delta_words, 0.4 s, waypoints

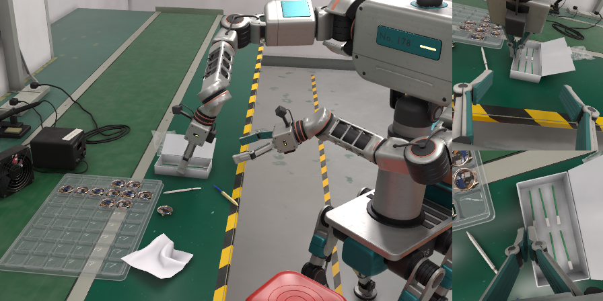R -116 804 1493, -36 93 7, 17 -1 99, 2. L 62 742 1502, -89 42 17, 18 -1 98, 112. Camera 1586, 1 44 90, 100 -2 0

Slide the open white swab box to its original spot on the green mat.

R left 84 away 7 ccw 12 close 2 L right 0 tipaway 0
